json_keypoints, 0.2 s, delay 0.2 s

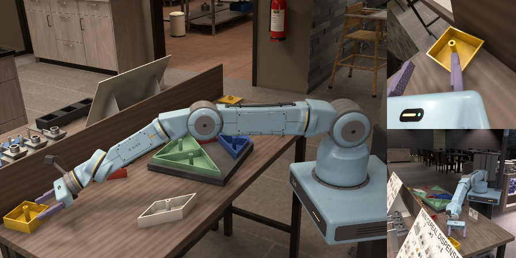R 943 -5 860, 91 22 -36, 24 -97 0, 72. Base. Camera 615 1082 1530, -10 -91 -41, -99 13 -4
{"arm": {"points": [834.1, -32.4, 902.6, 931.7, 39.2, 859.4, 954.0, -50.1, 859.6]}, "base": [0.0, 0.0, 0.000]}

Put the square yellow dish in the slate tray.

{"arm": {"points": [834.2, -32.6, 900.7, 931.8, 39.0, 857.5, 954.0, -50.3, 857.6]}, "base": [0.0, -0.1, 0.000]}
